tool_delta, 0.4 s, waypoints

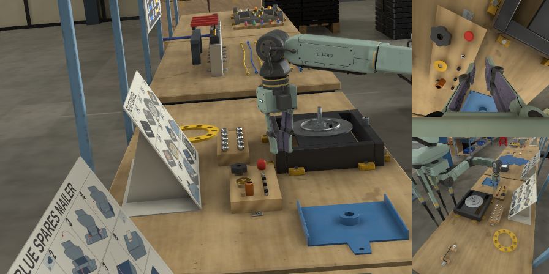R 138 508 1541, 1 100 1, 93 -1 37, 20. Base. Camera 614, -3 29 96, 100 9 0

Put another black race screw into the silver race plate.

R465439517501499489500
